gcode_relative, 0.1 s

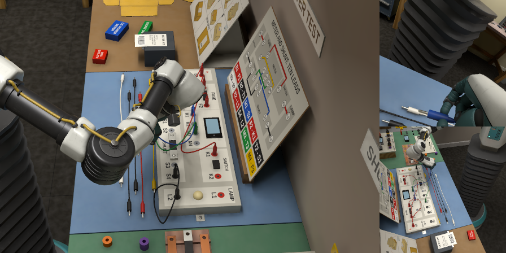R 270 -406 127, -13 4 -99, -40 91 9, 0, tips 17 35 106, 19 56 108, 6 45 63, -10 43 56, -22 41 51. Base. Camera -517 -976 1131, 64 34 -69, 50 -87 3

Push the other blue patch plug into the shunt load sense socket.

G91 G1 X10.9 Y-7.8 Z0.5 A1.8 B-3.3 C2.0 S0.1
